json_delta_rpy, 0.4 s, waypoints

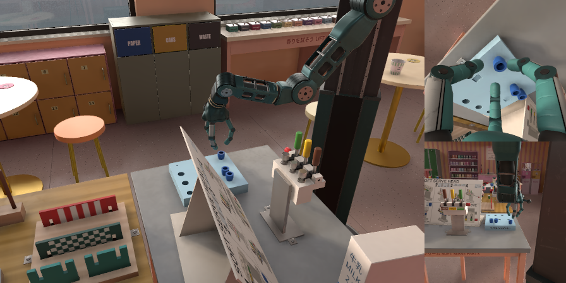R 296 -428 99, 7 12 -99, 49 86 14, 44, tips 0 -30 152, 26 15 153, -26 15 153. Base. Camera 1307 -59 750, -80 -31 -52, -36 93 0

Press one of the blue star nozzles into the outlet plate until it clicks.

{"arm": {"position": {"x": -0.1, "y": 1.0, "z": -4.8}, "rotation": {"roll": 0.0, "pitch": 0.2, "yaw": 0.1}, "grip": 0.29, "thumb": {"thumb_x": 0.0, "thumb_y": 0.7, "thumb_z": 0.4}, "index": {"index_x": -0.5, "index_y": -0.3, "index_z": 0.3}, "middle": {"middle_x": 0.4, "middle_y": -0.3, "middle_z": 0.3}}}
